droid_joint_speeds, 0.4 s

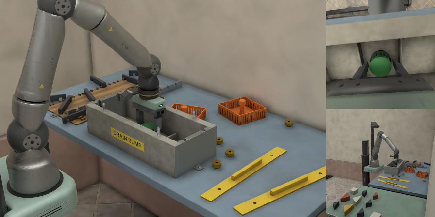R joints 18 13 6 123 -3 46 -10, 419 -93 45, -5 0 -100, 1 100 -1, 70. Torso joints 397. Base. Camera -529 -1147 777, 63 65 -42, 71 -70 -2

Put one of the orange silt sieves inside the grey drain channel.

[0.00, -0.01, 0.00, -0.01, 0.00, 0.02, 0.00, 0.36, 0.000, 0.000, 0.000, 0.000]
